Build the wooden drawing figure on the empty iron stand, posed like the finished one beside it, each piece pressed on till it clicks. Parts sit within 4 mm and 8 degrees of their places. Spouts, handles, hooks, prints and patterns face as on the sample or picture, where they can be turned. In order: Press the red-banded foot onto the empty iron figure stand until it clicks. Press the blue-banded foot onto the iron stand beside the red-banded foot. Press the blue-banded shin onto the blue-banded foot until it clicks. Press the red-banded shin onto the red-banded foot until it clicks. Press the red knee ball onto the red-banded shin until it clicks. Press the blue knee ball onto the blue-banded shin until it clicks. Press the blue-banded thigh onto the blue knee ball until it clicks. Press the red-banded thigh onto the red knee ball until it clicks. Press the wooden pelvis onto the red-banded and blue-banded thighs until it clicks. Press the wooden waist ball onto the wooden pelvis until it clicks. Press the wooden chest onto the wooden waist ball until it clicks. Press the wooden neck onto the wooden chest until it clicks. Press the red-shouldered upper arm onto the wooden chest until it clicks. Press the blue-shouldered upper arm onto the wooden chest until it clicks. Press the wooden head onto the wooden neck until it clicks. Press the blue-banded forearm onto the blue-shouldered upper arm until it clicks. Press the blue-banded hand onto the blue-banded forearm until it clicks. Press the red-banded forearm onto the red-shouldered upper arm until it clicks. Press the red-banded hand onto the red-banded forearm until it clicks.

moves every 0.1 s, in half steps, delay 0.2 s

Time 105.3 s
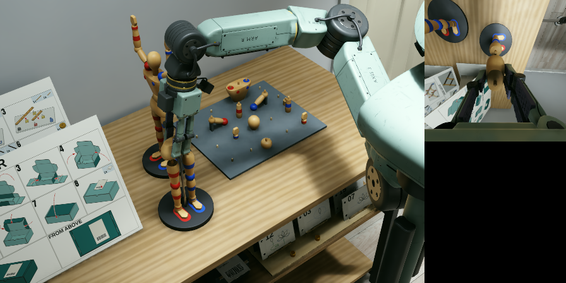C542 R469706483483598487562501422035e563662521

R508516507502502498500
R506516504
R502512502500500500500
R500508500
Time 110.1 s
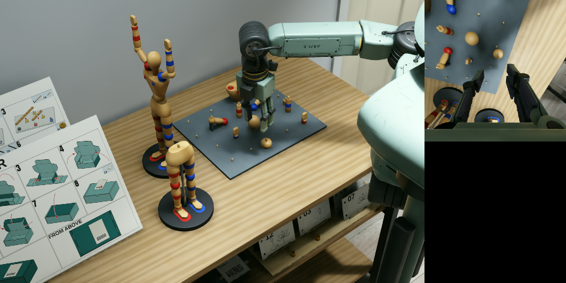C542 R521736537505600507579500439046e608678524

R515540511502498498500
R506524506
hold
R500502500
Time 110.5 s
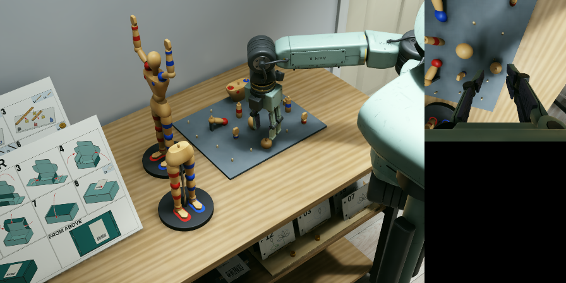C542 R524745540506599509580500440046e610682524

hold
hold
R500516498
R502532498
R500542498
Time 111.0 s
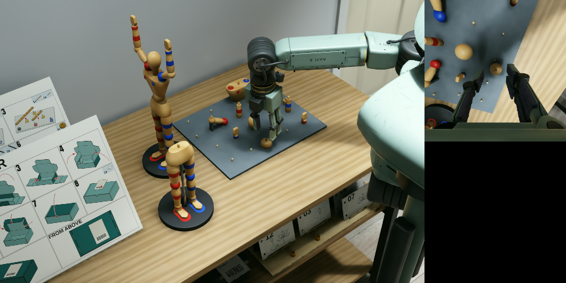C542 R524747540506599509580500440046e610683524

R500540500
R500534498
R500524500
R500512500
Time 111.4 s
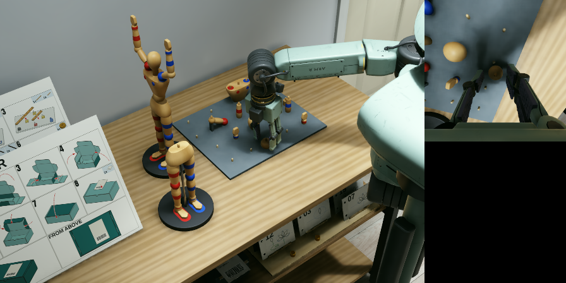C542 R525755539507599509580500440046e610687525

hold
hold
R500500500500500500460
R500500500500500500460
R500500500500500500460
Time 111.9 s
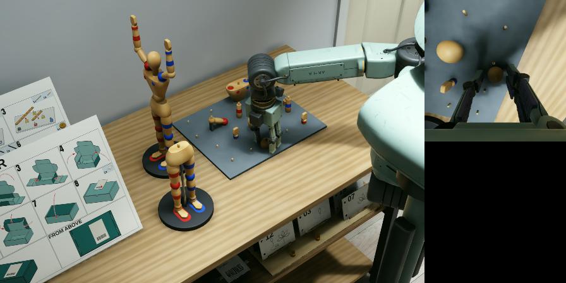C542 R524757539506599509580500440046e610687525

R500500500500500500460
hold
hold
hold
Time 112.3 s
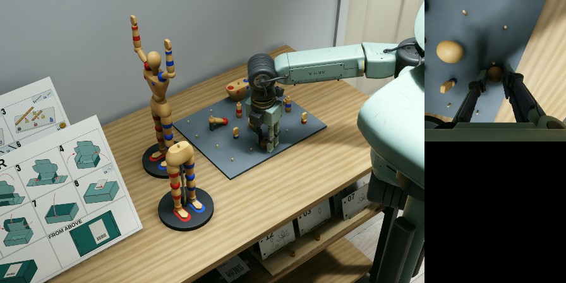C542 R524757539506599509580500440030e610687525

hold
R500490500
R500470500
R494450494
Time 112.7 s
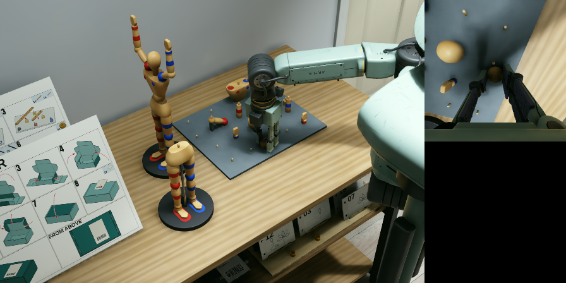C542 R524757539506599509580500440030e610687525

R483436483500500502500
R466430468
R453428455e456468507
R443430445500498500500e444468507
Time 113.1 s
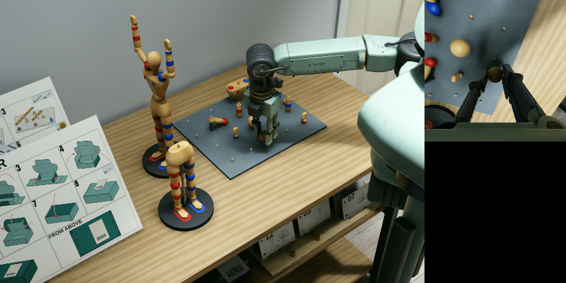C542 R522745537505599509580501440030e608680524

R440434444e440466506
R438434442
R440436442
R438436440500498500500
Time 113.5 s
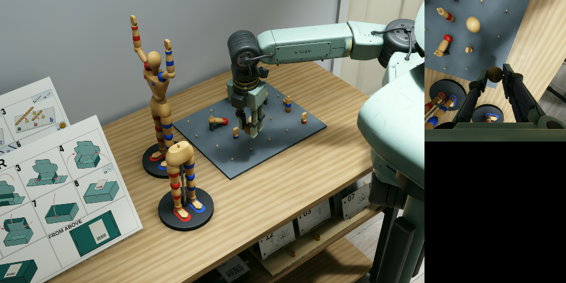C542 R509729525505599510581501441030e594672526

R438436440
R438436440
R440436442498498502500
R438438440e429470480
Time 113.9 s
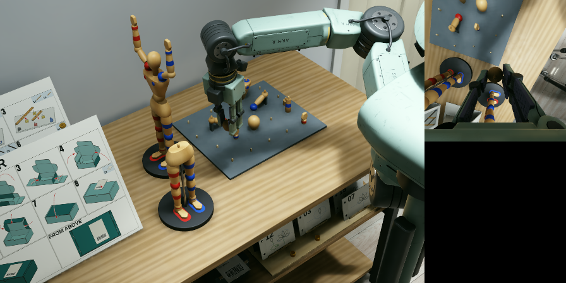C542 R494713510506599510581501442030e578663523

R438440440e426472477
R438442436500498500500e424468469
R440448434500496500500e426470465
R444462433e430476464
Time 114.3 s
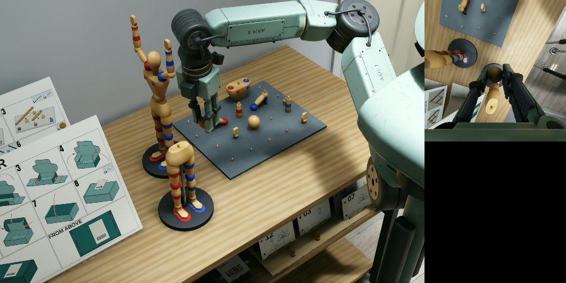C542 R482701498505600509582501442030e562656518

R450482439500498498500e436486468
R463502452500498498500e450498477
R478518469
R491522487
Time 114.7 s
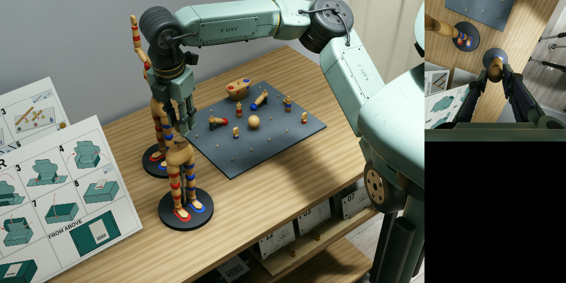C542 R470694484506599509583500444030e548652511

hold
R500502500500498500500
hold
hold
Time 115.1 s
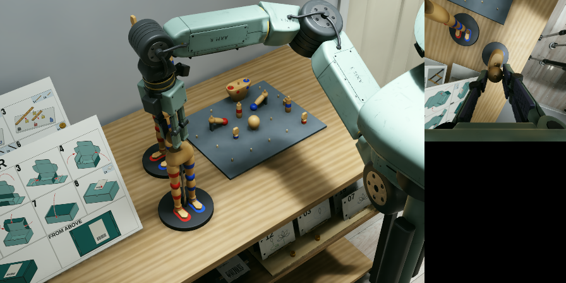C542 R468697481506599509583500445030e546653511

R506508508
R511518515
R509522515
R504520508
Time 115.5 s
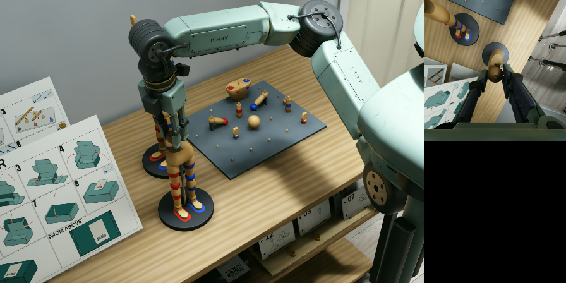C542 R469699482506599509584500445030e548654512

R502514504
R502510502
R500510500
R500510500
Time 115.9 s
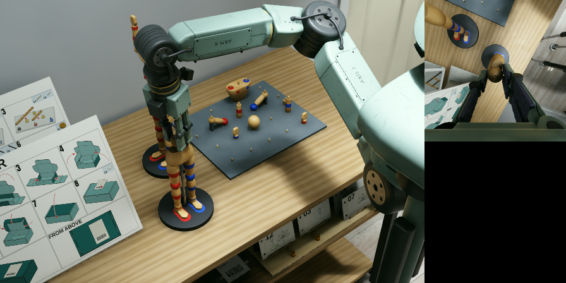C542 R470702484506599509584500445030e549656513

hold
hold
hold
R500508500
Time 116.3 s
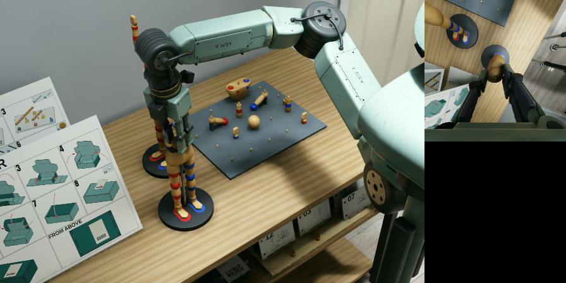C542 R470704484506599509584500445030e549656513

R500516500
R500516500
R500514500
hold
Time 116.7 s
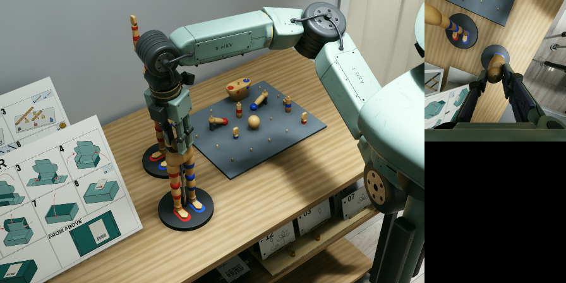C542 R471705484506599509583501445030e549657514

hold
R498506500
R498500498
hold
R500498498
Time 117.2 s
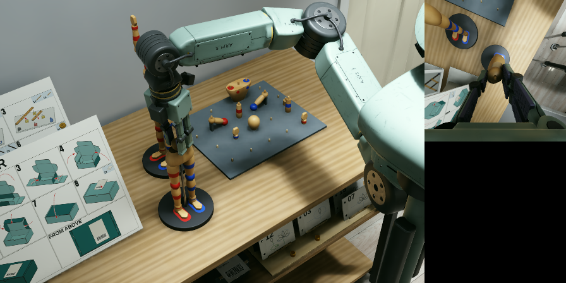C542 R470705484506599509583500445029e549656514

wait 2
R500498498498500500529
hold
R500500500
hold
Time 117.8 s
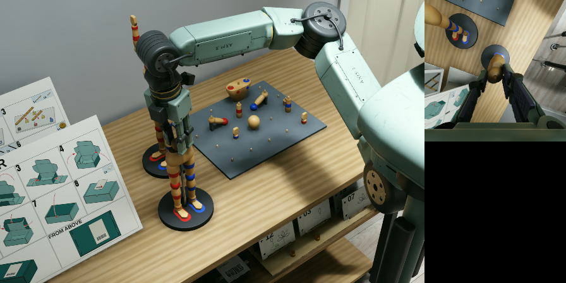C542 R470705484506599509583500445034e549656514

hold
hold
R500490502
R500472502
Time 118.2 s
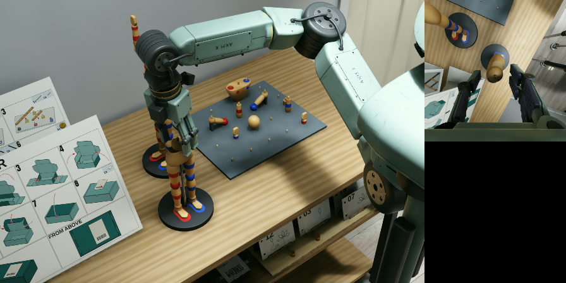C542 R470705484506599509583500445059e549657514

R507460510500502502500
R520456525498504504500
R535466548494508506500
R550486569494510506500e572512532
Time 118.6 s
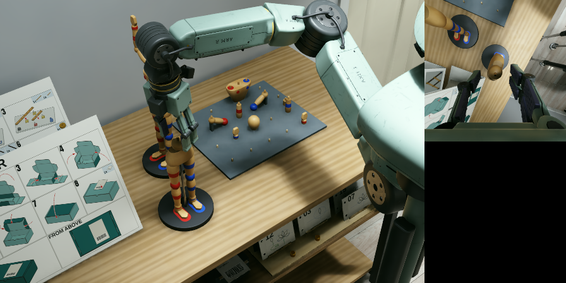C542 R471699485505600508583501444059e553654513

R557504583496508506500e580522535
R557512587498508504500e580524529
R553516585498508502500
R551518585498508502500
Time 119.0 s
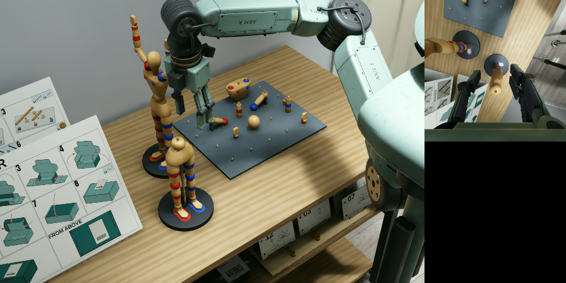C542 R483696501500600505579503439059e570657520

R549522587496510504500
R544524587498510504500
R540528592498508502500
R534530594498508500500
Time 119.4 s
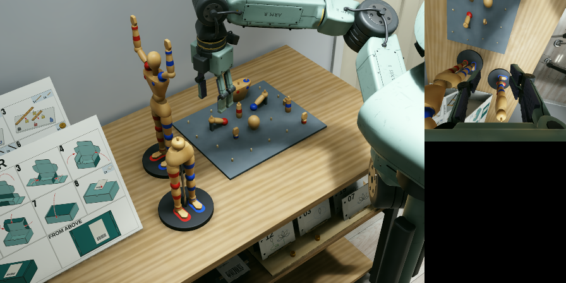C542 R494700520497600502574503433059e584663523

R528532592498508502500e521534511
R524536593498508502500
R518540593498510502500
R514542593498510500500
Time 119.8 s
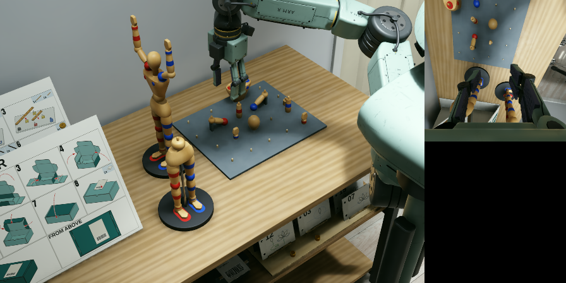C542 R501707540496600500570503429059e590670526

R512542591498508500500
R510544592498508502500
R508546594498508502500
R506548590498508502500
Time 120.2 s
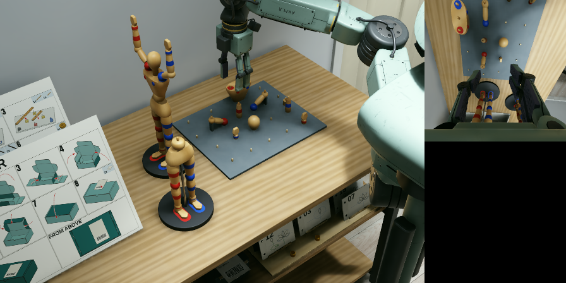C542 R504717561495600498565501424059e587676527

R506550592498508502500
R508550590498508502500
R507548582498506504500
R504544566500504504500
